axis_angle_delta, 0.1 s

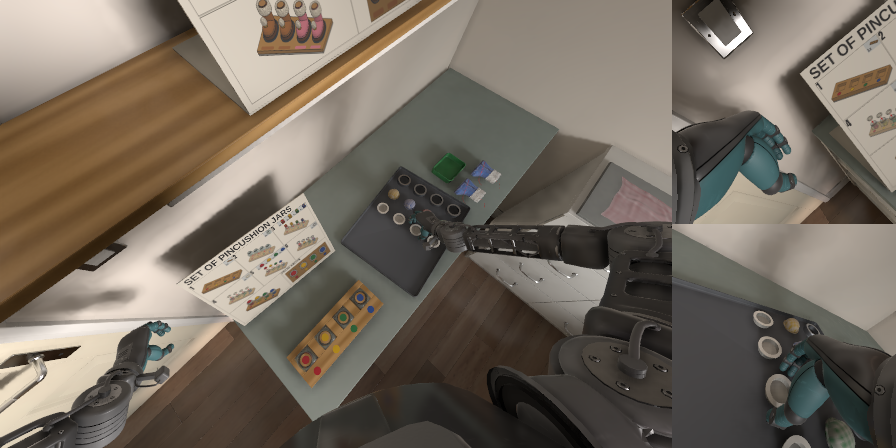R 398 -425 25, 0 0 -100, 100 -6 0, 60, tips 15 10 125, 24 84 125, 6 84 125, -10 40 66. L 296 429 209, 0 2 -100, -96 -28 -1, 29, tips 15 -25 124, 24 -69 125, 6 -69 126, -10 -40 66. Base. Head -19 69. Camera 213 -18 872, 34 -12 -93, -33 -94 0

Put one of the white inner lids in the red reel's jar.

right position: 0.0 -0.1 -0.2; rotation: -0.73 -0.20 -0.65 0.1; gripper: 6.0; thumb: 0.0 0.0 0.0; index: 0.0 0.0 0.0; middle: 0.0 0.0 0.0; ring: 0.0 0.0 -0.1
left position: 0.0 0.0 0.0; gripper: 2.9; thumb: 0.0 0.0 0.0; index: 0.0 0.0 0.1; middle: 0.0 0.0 0.0; ring: 0.0 0.0 0.0
base: 0.0 0.0 0.0
head: 0.1 0.0
